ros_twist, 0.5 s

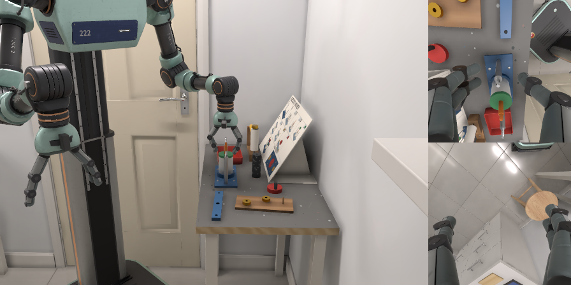R 493 -347 293, 0 0 -100, 0 100 0, 126, tips 0 -75 146, 12 74 147, -12 74 147. L 342 320 165, 0 0 -100, -80 -60 0, 54, tips 0 36 145, 12 -35 147, -12 -35 146. Base. Camera 1264 -646 672, -67 66 -34, 70 71 0

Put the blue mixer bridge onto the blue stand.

right_twist: {linear: {x: 0.000, y: 0.000, z: 0.000}, angular: {x: 0.00, y: 0.00, z: 0.00}}
right_gripper: {position: 0.126}
right_thumb: {thumb_x: 0.000, thumb_y: 0.000, thumb_z: 0.000}
right_index: {index_x: 0.000, index_y: 0.000, index_z: 0.000}
right_middle: {middle_x: 0.000, middle_y: 0.000, middle_z: 0.000}
left_twist: {linear: {x: 0.108, y: -0.162, z: -0.146}, angular: {x: 0.00, y: 0.01, z: 0.11}}
left_gripper: {position: 0.045}
left_thumb: {thumb_x: 0.000, thumb_y: -0.003, thumb_z: 0.000}
left_index: {index_x: 0.000, index_y: 0.005, index_z: 0.000}
left_middle: {middle_x: 0.000, middle_y: 0.003, middle_z: 0.000}
cmd_vel: {linear: {x: 0.000, y: 0.000}, angular: {z: 0.000}}
